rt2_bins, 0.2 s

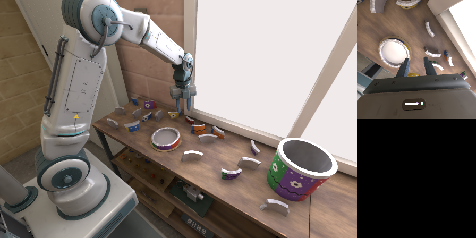R 557 -53 156, 0 -3 -100, 81 -59 2, 38. Camera 35 -432 579, 63 50 -60, 61 -80 -2

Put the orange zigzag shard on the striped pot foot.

0 135 117 116 128 130 185 166
